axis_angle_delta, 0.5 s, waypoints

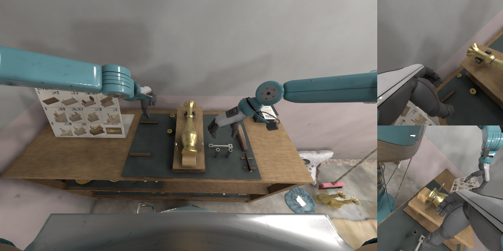R 395 -131 219, -1 0 -100, 2 100 0, 59, tips 15 -4 125, 23 70 125, 6 70 125. L 499 167 262, -1 0 -100, -100 1 1, 60, tips 15 -9 124, 24 -84 125, 6 -84 125. Base. Head 0 52. Camera 111 0 643, 61 0 -79, 0 -100 0

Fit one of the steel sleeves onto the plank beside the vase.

right position: -0.1 -0.8 -9.4; rotation: -0.43 -0.63 0.65 1.1; gripper: 4.2; thumb: 0.0 1.9 0.0; index: 0.0 -0.1 0.0; middle: 0.0 0.1 0.0
left position: 0.0 0.0 0.0; gripper: 5.9; thumb: 0.0 0.0 0.0; index: 0.0 0.0 0.0; middle: 0.0 0.0 0.0
